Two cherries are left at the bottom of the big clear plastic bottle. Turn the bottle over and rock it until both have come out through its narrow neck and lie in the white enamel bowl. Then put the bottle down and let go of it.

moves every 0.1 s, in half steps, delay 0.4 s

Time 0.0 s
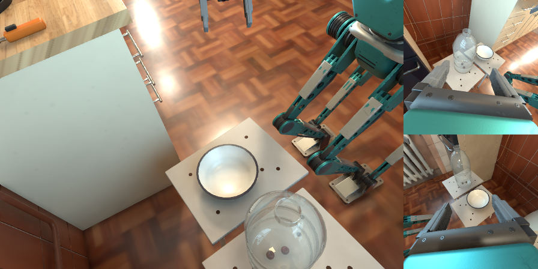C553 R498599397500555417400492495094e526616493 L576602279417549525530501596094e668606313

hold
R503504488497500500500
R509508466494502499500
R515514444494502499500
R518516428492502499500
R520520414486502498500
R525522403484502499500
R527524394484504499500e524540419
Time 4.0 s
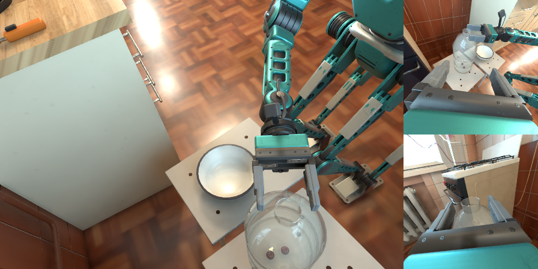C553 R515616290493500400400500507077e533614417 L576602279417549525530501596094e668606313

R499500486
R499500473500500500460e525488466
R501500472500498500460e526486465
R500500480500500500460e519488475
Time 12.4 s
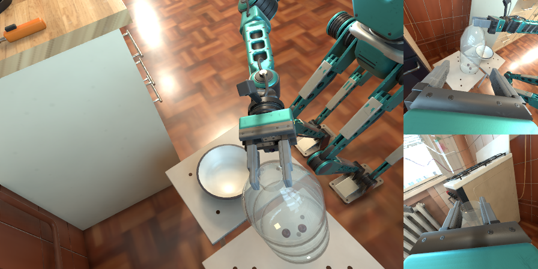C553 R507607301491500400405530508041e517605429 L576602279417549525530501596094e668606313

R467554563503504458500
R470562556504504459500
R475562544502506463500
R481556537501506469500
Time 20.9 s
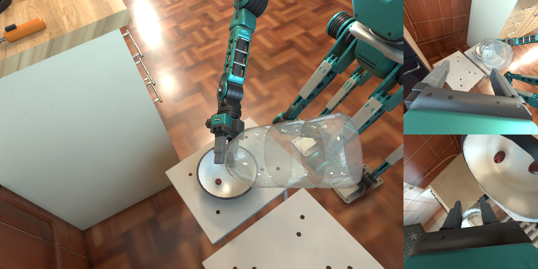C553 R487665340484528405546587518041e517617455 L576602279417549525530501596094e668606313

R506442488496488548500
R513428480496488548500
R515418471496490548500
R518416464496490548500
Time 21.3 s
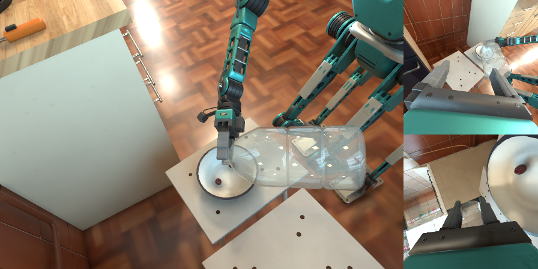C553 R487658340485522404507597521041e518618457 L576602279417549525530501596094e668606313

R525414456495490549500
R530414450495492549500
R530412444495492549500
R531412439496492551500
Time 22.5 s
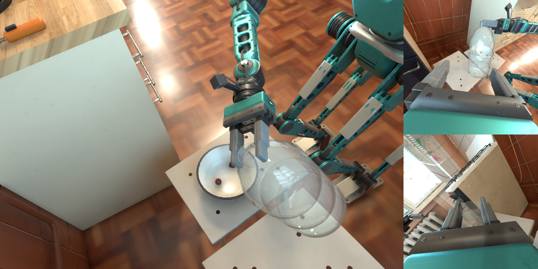C553 R504610306490501401410542510041e516606432 L576602279417549525530501596094e668606313

R519536463501500522500
R509540486502500509500
R502534499
R501522502
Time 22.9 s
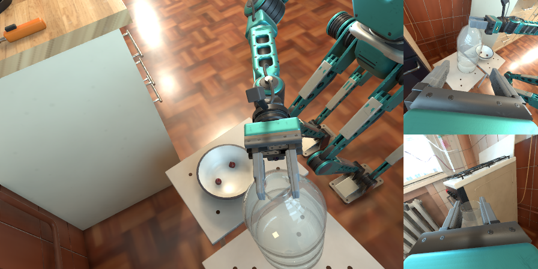C553 R513607288493499400400507507041e529606414 L576602279417549525530501596094e668606313

R498514501
R499510498
R502506499
hold
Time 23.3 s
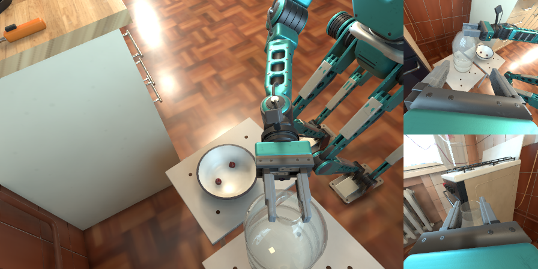C553 R515615284493499400400500507041e537609411 L576602279417549525530501596094e668606313

hold
R498500501501500502500
hold
hold
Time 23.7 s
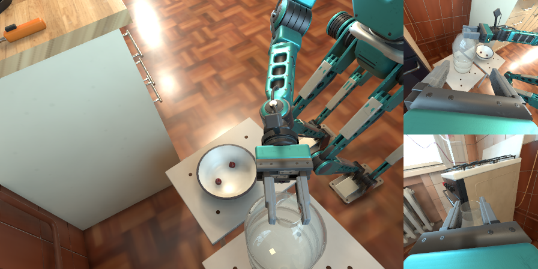C553 R515616284493500400400500507041e538610410 L576602279417549525530501596094e668606313

R500500500500500500519
hold
hold
hold
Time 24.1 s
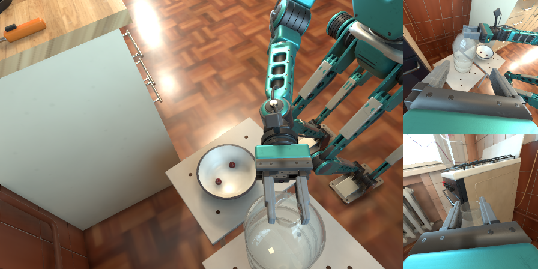C553 R515616285493500400400499507041e537610410 L576602279417549525530501596094e668606313

hold
hold
R500500503500500500534
R500498520
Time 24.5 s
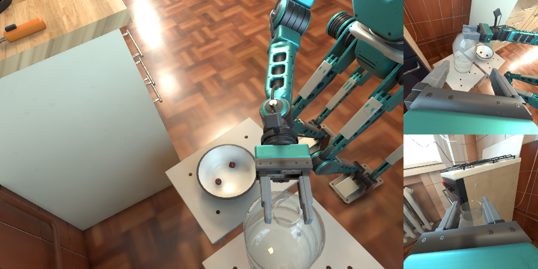C553 R515616285493500400400500507060e537610410 L576602279417549525530501596094e668606313

R502496539
R500494560
R504488575
R505484582e430492583
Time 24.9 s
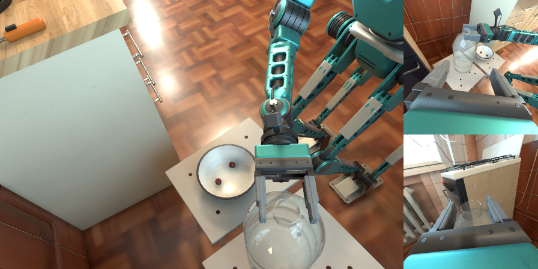C553 R515616286493500400400500507078e535611413 L576602279417549525530501596094e668606313

R505480576e442486576
R504478562e456482561
R502480546
R501486524
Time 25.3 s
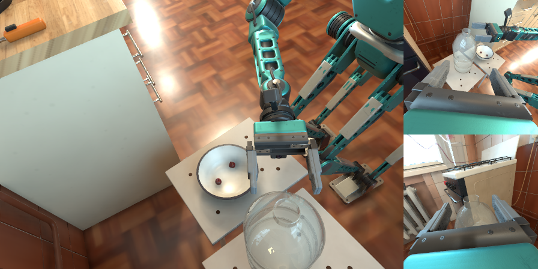C553 R516614302493500400400500507094e520610430 L576602279417549525530501596094e668606313

hold
hold
hold
R500500500
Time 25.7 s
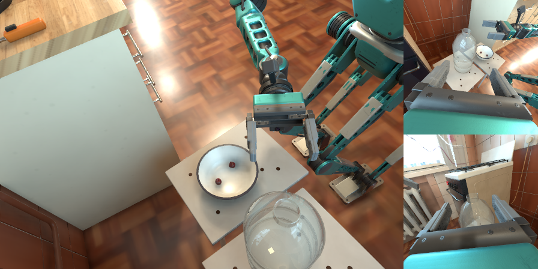C553 R517610312493500400400500507094e513607440 L576602279417549525530501596094e668606313

hold
hold
hold
hold
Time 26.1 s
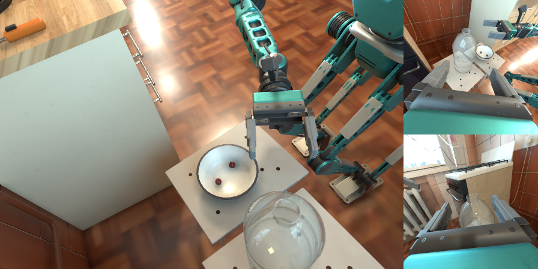C553 R517610312493500400400500507094e513607440 L576602279417549525530501596094e668606313

hold
hold
hold
hold
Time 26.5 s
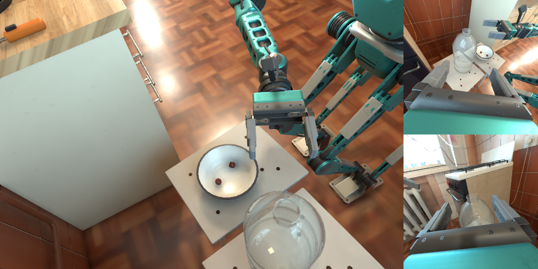C553 R517610312493500400400500507094e513607440 L576602279417549525530501596094e668606313

done
